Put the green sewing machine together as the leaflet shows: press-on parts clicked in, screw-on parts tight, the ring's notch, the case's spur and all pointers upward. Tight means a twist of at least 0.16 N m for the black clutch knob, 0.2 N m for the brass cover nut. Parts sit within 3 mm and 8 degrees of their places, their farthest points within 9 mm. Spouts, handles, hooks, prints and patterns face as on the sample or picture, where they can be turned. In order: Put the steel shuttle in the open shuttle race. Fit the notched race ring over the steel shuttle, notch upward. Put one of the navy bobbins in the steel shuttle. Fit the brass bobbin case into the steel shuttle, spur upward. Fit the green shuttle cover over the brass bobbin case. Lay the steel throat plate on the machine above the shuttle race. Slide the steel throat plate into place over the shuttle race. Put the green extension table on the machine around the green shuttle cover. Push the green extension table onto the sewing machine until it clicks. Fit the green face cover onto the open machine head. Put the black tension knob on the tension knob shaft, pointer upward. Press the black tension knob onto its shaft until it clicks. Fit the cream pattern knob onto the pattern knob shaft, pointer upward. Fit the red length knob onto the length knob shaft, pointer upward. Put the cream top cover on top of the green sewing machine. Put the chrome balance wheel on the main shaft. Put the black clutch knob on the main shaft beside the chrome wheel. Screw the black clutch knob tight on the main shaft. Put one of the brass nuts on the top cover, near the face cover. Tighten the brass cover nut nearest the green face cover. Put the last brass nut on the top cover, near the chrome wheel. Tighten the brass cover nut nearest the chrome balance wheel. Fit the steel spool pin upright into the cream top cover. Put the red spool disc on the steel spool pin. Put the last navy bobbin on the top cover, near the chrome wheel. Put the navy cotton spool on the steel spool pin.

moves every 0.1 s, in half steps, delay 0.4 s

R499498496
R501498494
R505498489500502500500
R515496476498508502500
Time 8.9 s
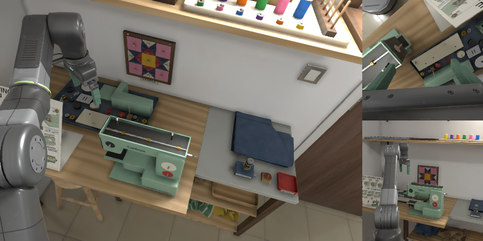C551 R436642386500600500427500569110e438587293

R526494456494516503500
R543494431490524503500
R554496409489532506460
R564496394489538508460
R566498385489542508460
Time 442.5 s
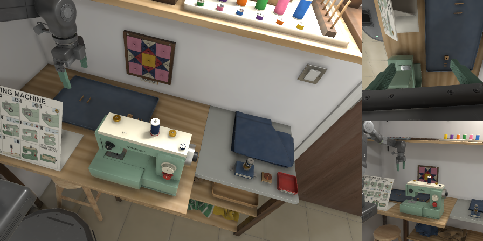C551 R423639404499600498520502598110e372545336

R491512466
R491512466
R492510471
R495508481
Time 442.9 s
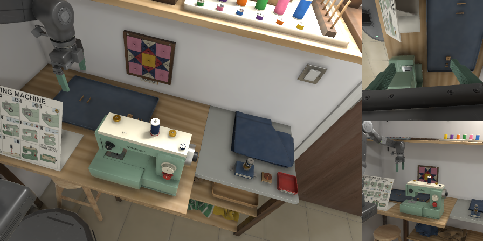C551 R422641401499600499520502598110e371545335

R497504490
R496500495
hold
R499498498
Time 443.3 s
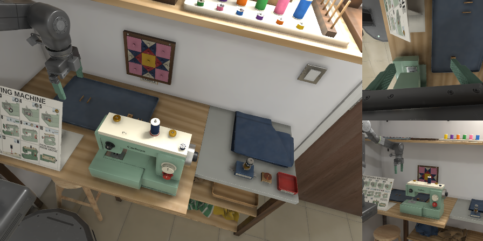C551 R421644394500600499520501598110e370544330

hold
hold
hold
hold
R500500500
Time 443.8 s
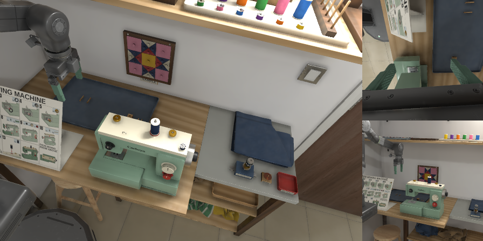C551 R420644394500600499520501598110e370543330

hold
hold
hold
hold
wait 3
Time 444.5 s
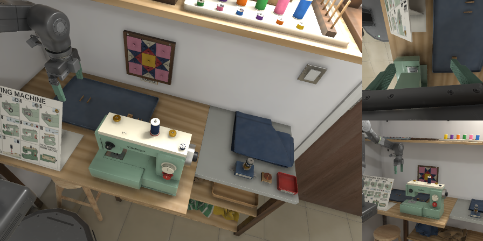C551 R421644394499600499520502598110e370544330

hold
hold
hold
hold
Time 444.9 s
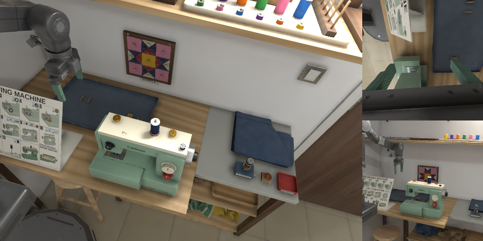C551 R421644394499600499520502598110e370544330

hold
hold
hold
hold
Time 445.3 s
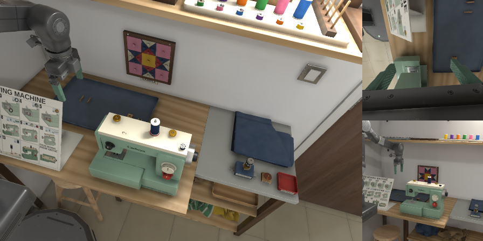C551 R421644394499600499520502598110e370544330

done
